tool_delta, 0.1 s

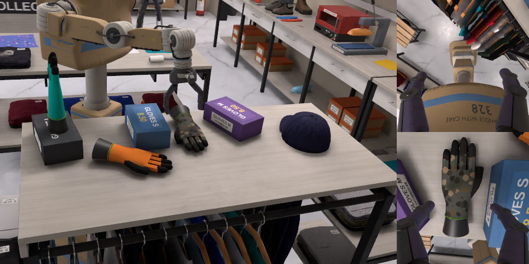R 16 646 1261, 11 99 -12, -94 6 -33, 100, tips 0 -59 146, 0 58 147. L -151 470 1655, 0 100 0, -44 0 -90, 126, tips 0 75 146, 0 -74 147. Camera 747, 5 50 86, 99 -10 0

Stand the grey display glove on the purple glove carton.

R489490516502498502501t500500500i500500500
